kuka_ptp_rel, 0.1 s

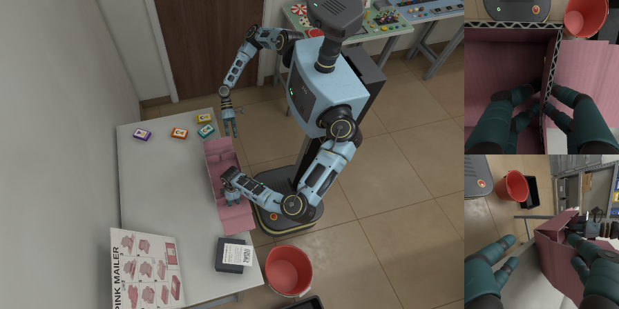R joints 17 65 -59 105 123 -39 -90, 343 -140 880, 5 83 -55, 13 54 83, 70, tips 19 -44 130, 19 43 130, -19 52 129, -19 -43 130. L joints 56 39 -93 92 61 -68 -30, 425 159 816, 1 0 -100, 0 100 0, 0, tips 18 7 129, 19 -5 129, -19 -5 130, -19 7 130. Torso joints 801. Base. Camera 542 646 2016, -13 -51 -85, -97 26 -1

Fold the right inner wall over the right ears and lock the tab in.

R: PTP_REL {A1 1.57, A2 -1.90, A3 -1.32, A4 0.61, A5 -3.53, A6 0.67, A7 3.50}
R: GRIP(55.5)
R: SET_thumb({thumb_x 0.0, thumb_y 7.3, thumb_z -0.2})
R: SET_index({index_x 0.0, index_y -11.4, index_z -0.5})
R: SET_middle({middle_x 0.0, middle_y -12.4, middle_z 0.4})
R: SET_ring({ring_x 0.0, ring_y 10.3, ring_z -0.7})
